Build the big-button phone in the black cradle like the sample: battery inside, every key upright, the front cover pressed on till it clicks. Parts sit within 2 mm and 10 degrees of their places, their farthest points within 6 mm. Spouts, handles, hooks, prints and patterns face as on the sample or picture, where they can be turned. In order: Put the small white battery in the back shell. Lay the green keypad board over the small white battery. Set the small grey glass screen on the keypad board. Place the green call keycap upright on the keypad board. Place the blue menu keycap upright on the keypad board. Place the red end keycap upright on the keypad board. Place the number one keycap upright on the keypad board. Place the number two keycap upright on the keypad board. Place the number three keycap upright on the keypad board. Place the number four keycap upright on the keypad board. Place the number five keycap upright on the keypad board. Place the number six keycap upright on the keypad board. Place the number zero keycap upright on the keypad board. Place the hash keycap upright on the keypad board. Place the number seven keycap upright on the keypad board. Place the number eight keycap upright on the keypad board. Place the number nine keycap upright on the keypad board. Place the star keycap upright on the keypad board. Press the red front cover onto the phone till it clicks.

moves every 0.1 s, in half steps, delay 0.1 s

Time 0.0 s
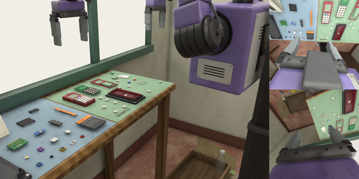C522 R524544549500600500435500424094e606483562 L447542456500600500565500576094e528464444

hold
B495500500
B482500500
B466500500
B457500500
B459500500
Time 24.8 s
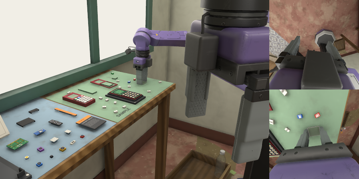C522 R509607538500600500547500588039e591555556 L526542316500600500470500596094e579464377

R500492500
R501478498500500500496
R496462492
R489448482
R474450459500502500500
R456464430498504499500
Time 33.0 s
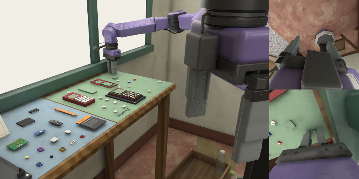C522 R470606572500600500435500576023e551536559 L526542316500600500470500596094e578464377

hold
R500498500
R500486500500500500497
R501472498500502500506
R503456484500506500500
R510450465500516500500
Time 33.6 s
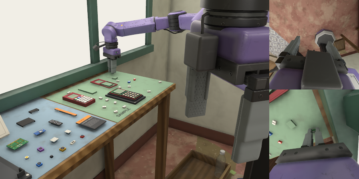C522 R470604572500600500435500576013e551536559 L526542316500600500470500596094e578464377

R517460432500530500500
R525476403500544500500
R527490382500552500500
R528498372500558500500
R530500369498558499500
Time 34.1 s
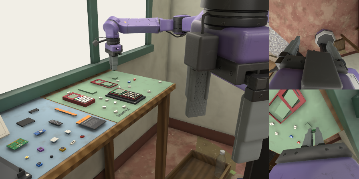C522 R473597557500600501454499589013e557541560 L526542316500600500470500596094e578464377

R532502369498560499500
R532500369498558499500
R532502369498560499500e487508496
R532500367498560499500
R530500367498560499500
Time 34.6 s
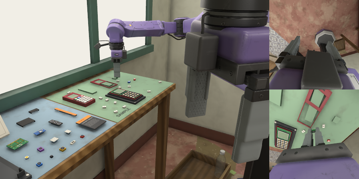C522 R480597528500600501497499600013e558543559 L526542316500600500470500596094e578464377

R530500369498558499500
R529500370497558501500
R528502381497554501500e431386481
R527506395498548499500e430380470
R522512423498534499500
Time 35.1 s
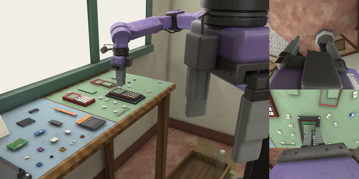C522 R486597501499600501539499592013e547531557 L526542316500600500470500596094e579464377

R512514451498522499500
R505512479
R500508494
R500504500498500499500
hold
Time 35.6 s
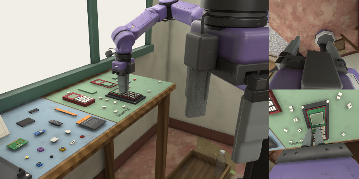C522 R489599490500600500554500584013e539520553 L526542316500600500470500596094e579464377

hold
hold
R500504500
R500510500
R500512500
R500512500
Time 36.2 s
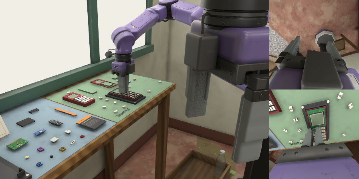C522 R489600490500600500554500584013e539520553 L526542316500600500470500596094e579464377

R500508500
hold
R500502500
hold
hold
R500500500500500500510
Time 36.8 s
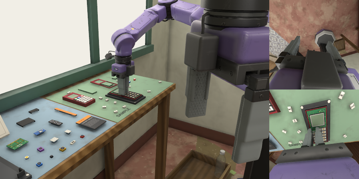C522 R488602490500600500554500584013e538520552 L526542316500600500470500596094e579464377

R500500500500500500505
R500498500
R500490500
R501480503500502500500
R503476516500514500500
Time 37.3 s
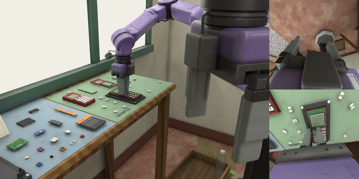C522 R488601490500600500554500584018e539520553 L526542316500600500470500596094e579464377

R502476537500532500500
R505484567500562500500
R507492597500588500500e595646530
R513500618500608500500e607638520
R515502632501616498500e603604507
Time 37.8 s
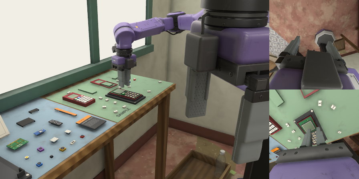C522 R489597505499600499586501551018e555543559 L526542316500600500470500596094e579464377

R515502636503620499500e593576500
R514502634503618499500e578556495
R512508627503612499500e565548490
R510514613503600499500
R508520581503572499500
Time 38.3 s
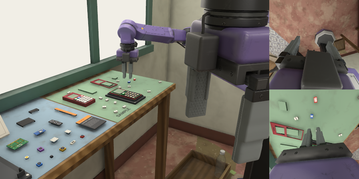C522 R492598530499600499597501476018e569555558 L526542316500600500470500596094e579464377

R505522548503542499500
R503518522
R501514509
R501508503500502500500
hold
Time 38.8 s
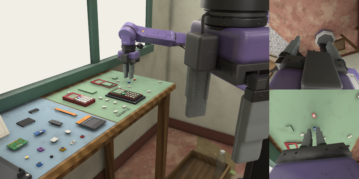C522 R493602539500600500588500452018e574559557 L526542316500600500470500596094e579464377

R500500500
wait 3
R499508496
R500516494
R500524494
R501524496
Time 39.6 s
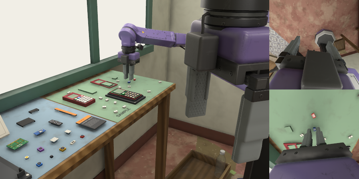C522 R493603538500600500588500452018e574560556 L526542316500600500470500596094e579464377

hold
hold
R500502500
hold
hold
R500500500500500500490
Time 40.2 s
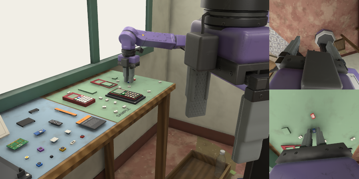C522 R493606538500600500588500452018e574561556 L526542316500600500470500596094e579464377

hold
hold
hold
R500496500500500500497
R500484500500500500506
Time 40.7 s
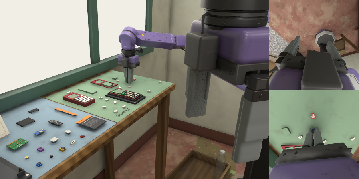C522 R493606538500600500588500452009e574561556 L526542316500600500470500596094e579464377

R501470498500498500500
R501456492500484500500
R499450483500464500500
R499462466501434498500
R497478453501406498500
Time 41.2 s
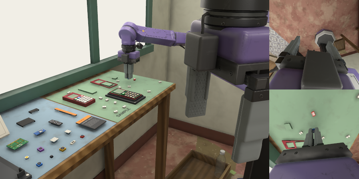C522 R493600537500600500591500460009e573558557 L526542316500600500470500596094e579464377

R498492444500388500500
R497498440500380500500
R497500440500380500500
R498500438500378500500
R498500438498378499500
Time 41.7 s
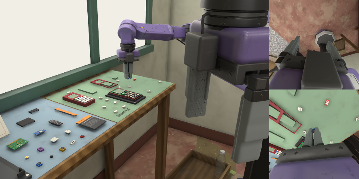C522 R492597525500600501593499537009e568549560 L526542316500600500470500596094e579464377

R497500440498378499500
R499500441498378499500
R499500441498378499500
R497500440498378499500
R497500440498380499500
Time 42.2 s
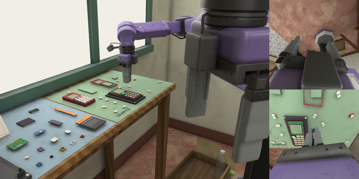C522 R492597511501600501517499599009e558540560 L526542316500600500470500596094e579464377

R497498440497380501500
R497500440499380502500
R498502442500384500500
R498504449500396500500
R498506461498424499500
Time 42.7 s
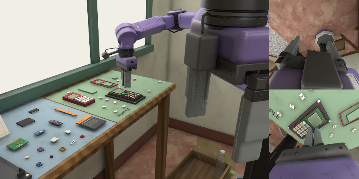C522 R491598499500600501440499580009e549533558 L526542316500600500470500596094e579464377

R499510477498454499500
R501510490
R501508498
R500504500500498500500
hold
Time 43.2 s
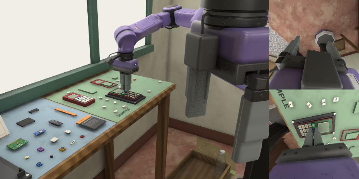C522 R491599494500600500416500554009e544529556 L526542316500600500470500596094e579464377

hold
R499504502
R499506502
R499510502
R500510500
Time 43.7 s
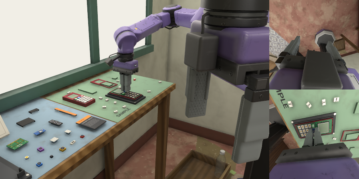C522 R491600494500600500416500553009e544529556 L526542316500600500470500596094e579464377

hold
hold
hold
R502500501500500500510
R502500501500500500505
hold
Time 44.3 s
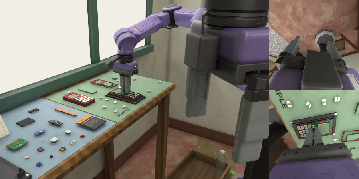C522 R491601494500600500416500554010e544529556 L526542316500600500470500596094e579464377

hold
R500498500
R500490500
R499482504500502500500
R504478520500512500500
R507480542500528500500
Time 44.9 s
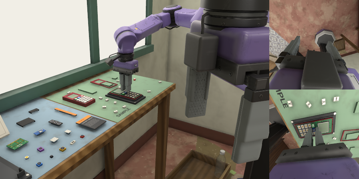C522 R491600494500600500416500554014e545529556 L526542316500600500470500596094e579464377

R514486578500552500500
R519492612500570500509
R523498632500584500500
R526502640500590500500
R526502642503592499500
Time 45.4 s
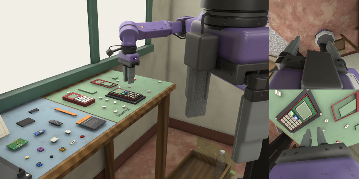C522 R494597514500600499448501585023e562542561 L526542316500600500470500596094e578464377

R526502642503590499500
R524506635503586499500
R522512623503578499500
R517520592503558499500
R510524556503536499500
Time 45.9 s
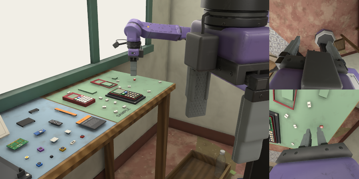C522 R499598543500600499508501600023e580551559 L526542316500600500470500596094e579464377

R504520527
R501514509
R501508503500502500500
hold
hold
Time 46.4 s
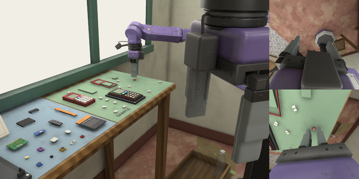C522 R500602548500600500520500598023e583553558 L526542316500600500470500596094e579464377

hold
R501508498502502501500
R501516498502506501500
R501522498
R500524500
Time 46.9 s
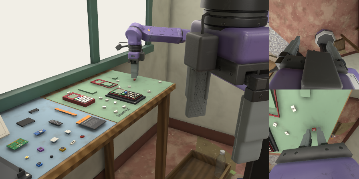C522 R500604548500600500521500598023e583554558 L526542316500600500470500596094e579464377

hold
R500508500
hold
hold
hold
R500500500500500500488
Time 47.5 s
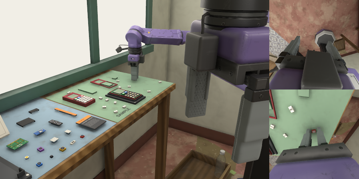C522 R500606548500600501522499598023e583555558 L526542316500600500470500596094e579464377

hold
hold
hold
R500492500500500500497
R500476500500500500506
R498460493500490500500
